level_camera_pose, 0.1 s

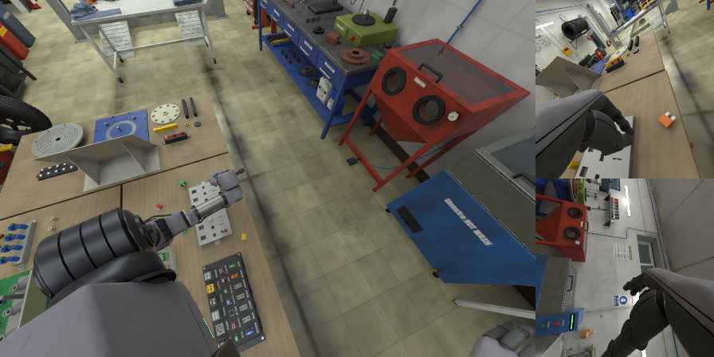R 507 493 -139, 95 30 -3, 19 -52 84, 96, tips 15 -12 123, 26 105 124, 5 106 125, -16 106 122, -40 102 103. L -234 833 438, -2 100 2, 76 3 -65, 0, tips 14 -41 124, 21 -51 126, 5 -44 68, -12 -41 61, -27 -39 55. Base. Camera 1763, 0 87 49, 100 0 0
R627623215595530497519448584096t500500500i500500500m500500500r500500500l500500500 L442708359498600502576503435000t500500500i500500500m500500500r500500500l500500500 B500500500

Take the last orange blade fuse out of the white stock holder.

L442709361499600501566502425018t500521500i502479501m500500505r500501505l500501504
